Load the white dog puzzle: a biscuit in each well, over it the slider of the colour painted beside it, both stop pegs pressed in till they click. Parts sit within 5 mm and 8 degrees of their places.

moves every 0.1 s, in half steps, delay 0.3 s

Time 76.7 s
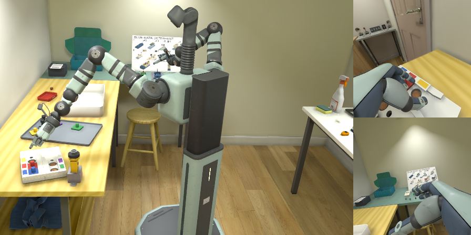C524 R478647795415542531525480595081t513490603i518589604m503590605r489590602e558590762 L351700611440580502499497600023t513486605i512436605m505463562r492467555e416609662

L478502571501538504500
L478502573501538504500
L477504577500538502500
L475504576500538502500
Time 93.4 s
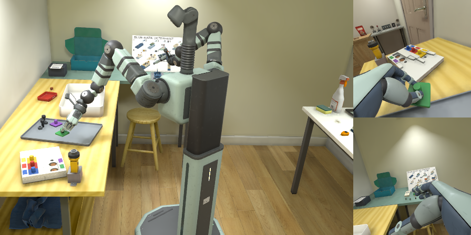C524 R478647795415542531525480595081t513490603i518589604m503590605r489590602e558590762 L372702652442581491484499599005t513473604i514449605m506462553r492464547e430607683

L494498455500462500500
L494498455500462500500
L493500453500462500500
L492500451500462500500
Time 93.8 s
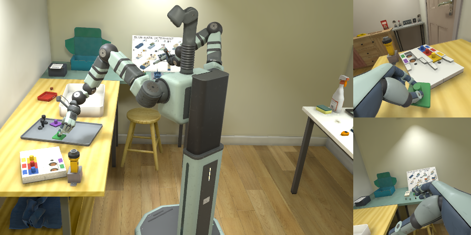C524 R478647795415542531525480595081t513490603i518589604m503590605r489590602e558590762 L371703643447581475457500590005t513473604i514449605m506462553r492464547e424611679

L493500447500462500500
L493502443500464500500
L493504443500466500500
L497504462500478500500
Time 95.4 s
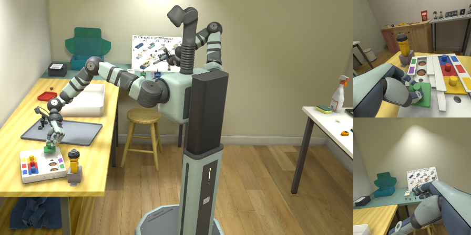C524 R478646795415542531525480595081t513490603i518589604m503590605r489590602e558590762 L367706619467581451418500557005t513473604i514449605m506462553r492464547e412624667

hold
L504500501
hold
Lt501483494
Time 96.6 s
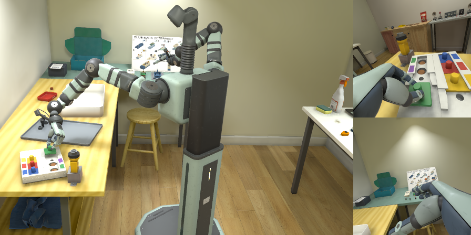C524 R478646795415542531525480595081t513490603i518589604m503590605r489590602e558590762 L368709619469582451419504558005t515473604i514449605m506462552r492464547e411627668

L523502456
L524500446
L529500439e496484472
L533500434
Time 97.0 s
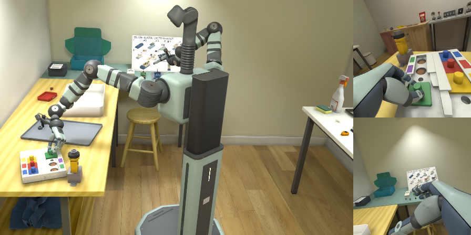C524 R478647795415542531525480595081t513490603i518589604m503590605r489590602e558590762 L370712614469582452419504559005t515473604i514449605m506462552r492464547e410626664

L536500430
L533500432
L531500440
L527500449
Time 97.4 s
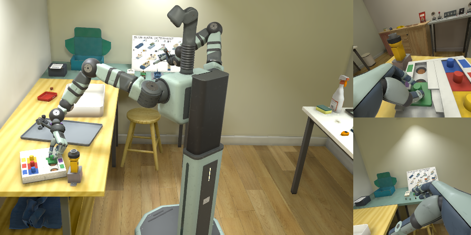C524 R478647795415542531525480595081t513490603i518589604m503590605r489590602e558590762 L376712601469582452419504559005t515473604i514449605m506462552r492464547e409623656

L522498462
L516498475t499483494
L510500486
hold
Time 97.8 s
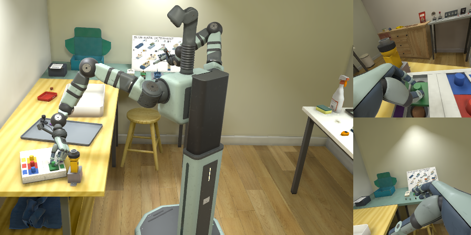C524 R478646795415542531525480595081t513490603i518589604m503590605r489590602e558590762 L381712589469582452419504559005t515473604i514449605m506462552r492464547e408621650

hold
hold
L504498499t499487496i501512496
Lt499496499i500504499
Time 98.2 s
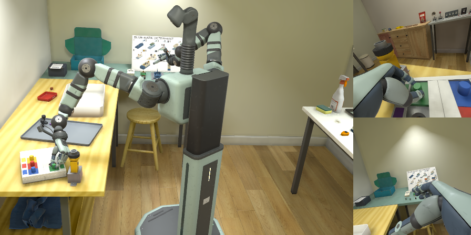C524 R478647795415542531525480595081t513490603i518589604m503590605r489590602e558590762 L382712587469582452419504559005t515473604i514449605m506462552r492464547e408621649

Lt500501500i500499500
L504498501
Li500499500
Lt500500499i500499500
L502496499t500502500i501497500
L502492500t499507500i500493500m500501503r500501502
L501474502t498511500i499490500m500501505r500501504
L500456508t498508500m500500506r500502505
L495444530500508500500m500500505r500501505
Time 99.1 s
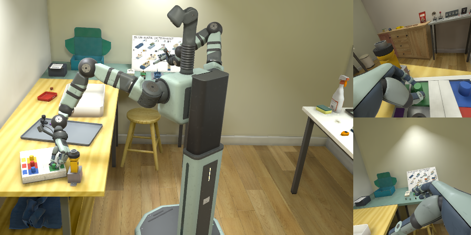C524 R478646795415542531525480595081t513490603i518589604m503590605r489590602e558590762 L382712587470582452419505559010t515477604i514446605m506463552r492464547e408620649

L491444553500516500500t499501500m500500505r500500504
L483460578501524502500i500499500r500500503
L479486594501528502500
L478500600501532502500
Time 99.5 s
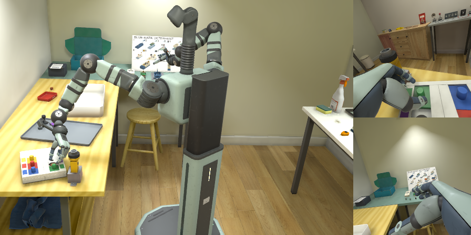C524 R478646795415542531525480595081t513490603i518589604m503590605r489590602e558590762 L381705589469582452420504560023t513485604i513437605m506463559r492466552e411614651

L479504596501536502500
L479504592501536502500e526498560
L480504588501536502500
L481502584501536502500
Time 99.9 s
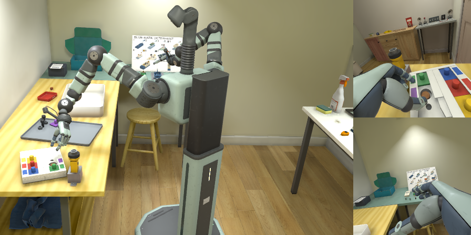C524 R478647795415542531525480595081t513490603i518589604m503590605r489590602e558590762 L376700608459582460434503575023t513486604i513436605m506463562r492466555e416609662

L481502584501538504500
L480502580501536504500
L480502580501536502500
L480502580501536502500
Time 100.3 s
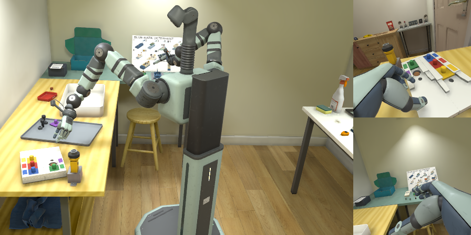C524 R478647795415542531525480595081t513490603i518589604m503590605r489590602e558590762 L371701630447581475459501591023t513486604i513436605m506463562r492466555e423608675

L481502578501536502500
L480502580501536502500
L478502579501536504500
L478504581501536504500
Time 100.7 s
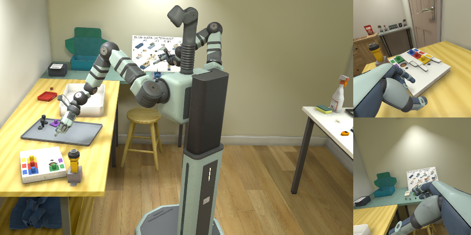C524 R478647795415542531525480595081t513490603i518589604m503590605r489590602e558590762 L367701646441580488482501598023t513486604i513436605m506463562r492466555e427608680

L478504583501536502500
L476502591501538502500
L475502593501536502500
L475502595501534502500
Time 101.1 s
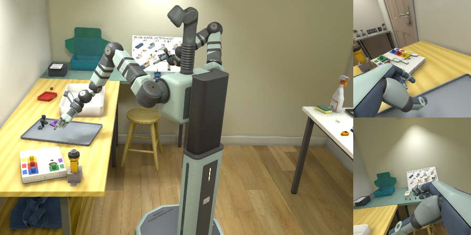C524 R478647795415542531525480595081t513490603i518589604m503590605r489590602e558590762 L362702666439579507511500599023t513486604i513436605m506463562r492466555e432610688

L475504593501532502500
L477506585501526502500
L483508570501520502500e507530522
L488512549
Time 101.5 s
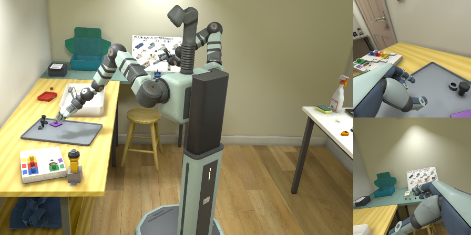C524 R478647795415542531525480595081t513490603i518589604m503590605r489590602e558590762 L357703684441578521533500594023t513486604i513436605m506463562r492466555e434613691

L493516529
L497512512
hold
hold
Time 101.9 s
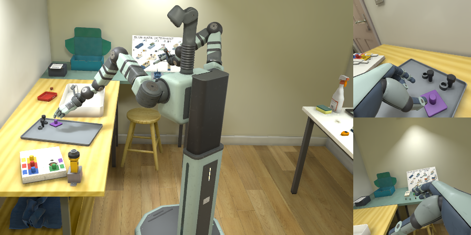C524 R478647795415542531525480595081t513490603i518589604m503590605r489590602e558590762 L353705700444577530547500588023t513486604i513436605m506463562r492466555e436618695

hold
hold
hold
hold
L499498496
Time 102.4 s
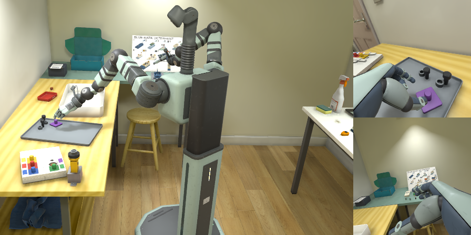C524 R478647795415542531525480595081t513490603i518589604m503590605r489590602e558590762 L353707702444577530547500588023t513486604i513436605m506463562r492466555e435620696

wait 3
L490512508500502500500t500496500i500503500
L480526516t500495500i500504500
L478538515500502500500t500495500i500504500
L483538510t500496500i500504500
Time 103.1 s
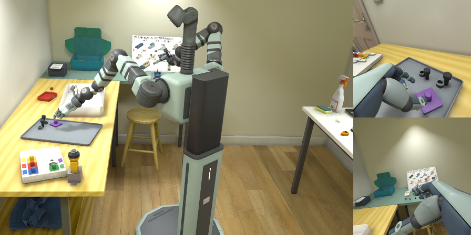C524 R478647795415542531525480595081t513490603i518589604m503590605r489590602e558590762 L352706701444577530547500588023t513486604i513436605m506463562r492466555e435620696

L490532506t500496500i500504500
L496520501t500496500i500504500
L500508498t500496500i500504500
Lt500496500i500504500
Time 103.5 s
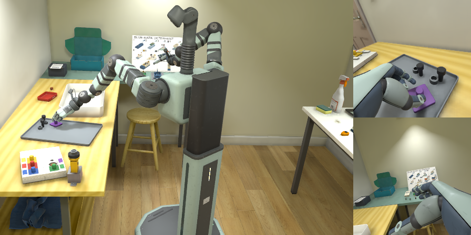C524 R478647795415542531525480595081t513490603i518589604m503590605r489590602e558590762 L348715705444577531548500588015t513480604i513441605m506463562r492466555e432630697

Lt500496500i500504500
Lt499496500i500504500
hold
Lt500494498i501506498
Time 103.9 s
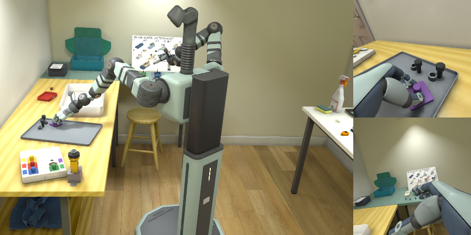C524 R478647795415542531525480595081t513490603i518589604m503590605r489590602e558590762 L347717705444577531548500588009t513476605i513445605m506463562r492466555e431631697

Lt501488496i502512496m500500498r500500498
L500496498t502484494i503516494m500500497
L500476498r500500497
L501452494t502484495i503516494m500500497
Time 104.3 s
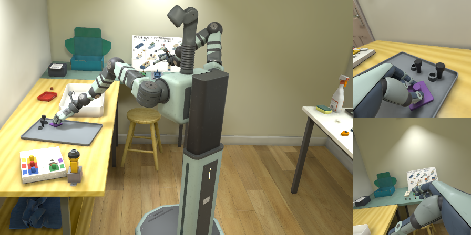C524 R478647795415542531525480595081t513490603i518589604m503590605r489590602e558590762 L347716705444577531548500588006t512474605i513447605m506463562r492466555e431631697

L508434475500492500500r500500498
L516428450500482500500m500500497r500500498
L523450421500474500500
L527478399500468500500i501517494m500500497r500500498e498468483
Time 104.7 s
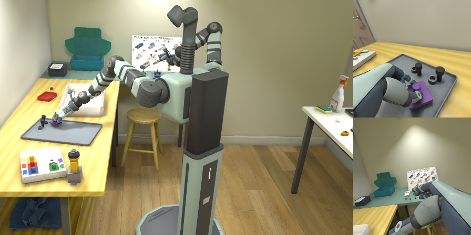C524 R478647795415542531525480595081t513490603i518589604m503590605r489590602e558590762 L347712705444577531548500588004t513472604i514448605m506463559r492466552e432627696

L527498389500464500500e492484484
L527500391500462500500t503485495m500500498r500500498
L528502396500462500500
L527500399500462502500
